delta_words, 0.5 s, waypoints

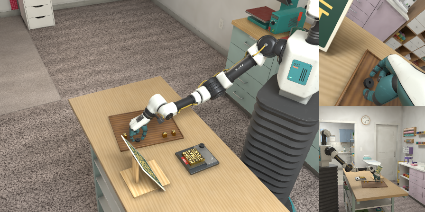R -59 1181 1250, 0 100 0, -94 0 -33, 20, tips 15 23 124, 15 71 125, 6 43 74, -10 40 66, -21 39 60. Base. Camera 1204, 3 61 79, 100 -4 0

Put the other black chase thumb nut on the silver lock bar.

R left 1 down 4 tipaway 0 close 7t500505500i500495500m500500499r500500500l501500500 B500500500
